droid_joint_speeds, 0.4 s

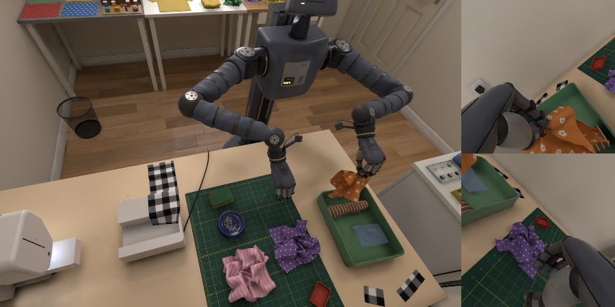R joints 88 57 -95 114 50 -60 60, 566 -215 903, 8 0 -100, 99 15 8, 34, tips 15 22 125, 21 71 125, 4 72 125, -12 72 122, -27 74 109. L joints 81 32 -78 109 33 -81 71, 610 69 981, 31 -1 -95, -95 8 -31, 0, tips 13 -41 124, 22 -51 126, 3 -51 126, -13 -47 122, -28 -49 109. Torso joints 629. Base. Camera 874 -573 1677, -54 23 -81, 28 96 8

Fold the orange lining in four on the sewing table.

[0.00, 0.00, 0.00, 0.00, 0.00, 0.00, 0.00, 0.64, 0.000, 0.000, 0.000, 0.000, 0.000, 0.000, 0.000, 0.000, 0.000, 0.000, 0.000, 0.000, 0.000, 0.000, 0.000, -0.03, 0.10, 0.08, 0.33, 0.22, -0.28, 0.07, 1.00, 0.000, 0.000, 0.000, 0.000, 0.000, 0.000, 0.000, 0.000, 0.000, 0.000, 0.000, 0.000, 0.000, 0.000, 0.000, 0.000, 0.000, 0.000, 0.000]
